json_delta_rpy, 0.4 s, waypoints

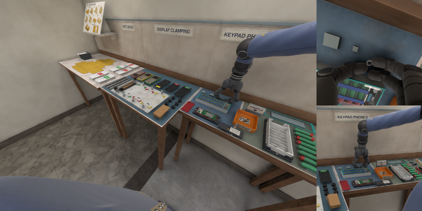R 866 -35 4, 0 1 -100, 14 -99 -1, 4, tips 0 -15 159, 15 14 161, -15 8 159. Camera 128 42 471, 64 41 -65, 53 -85 0

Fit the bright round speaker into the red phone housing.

{"arm": {"position": {"x": 0.5, "y": 0.0, "z": 4.4}, "grip": 0.00, "thumb": {"thumb_x": 0.0, "thumb_y": 3.8, "thumb_z": -1.9}, "index": {"index_x": 0.0, "index_y": -4.6, "index_z": -1.7}, "middle": {"middle_x": 0.0, "middle_y": -0.3, "middle_z": 0.0}}}
